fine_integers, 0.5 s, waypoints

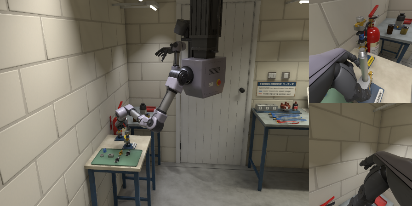R 579 -122 691, 45 50 -74, 89 -24 38, 96, tips 15 -12 123, 26 105 124, 5 106 125, -16 106 122, -40 102 103. L 489 347 166, -8 -45 -89, -99 -3 10, 35, tips 15 -12 124, 24 -81 126, 5 -44 74, -11 -40 66, -27 -38 59. Base. Camera -1016 1383 912, 71 -64 -28, -67 -74 -2
57884,-12160,69078,-21495,-18775,-10973,9600,1501,-1204,12307,2592,10542,12444,500,10633,12533,-1610,10617,12174,-3972,10201,10319,48871,34679,16609,19729,-18769,3679,3542,1504,-1183,12434,2356,-8088,12565,500,-4361,7407,-1128,-3983,6595,-2707,-3772,5900,0,0,0

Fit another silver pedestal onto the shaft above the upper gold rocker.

57926,-12095,69011,-21505,-18773,-10978,9600,1499,-1201,12307,2592,10539,12445,500,10631,12533,-1610,10615,12175,-3972,10200,10320,48454,34518,16609,25464,-12092,5212,3548,1516,-1191,12436,2382,-8102,12559,500,-4362,7421,-1151,-3980,6554,-2741,-3783,5880,20,18,4
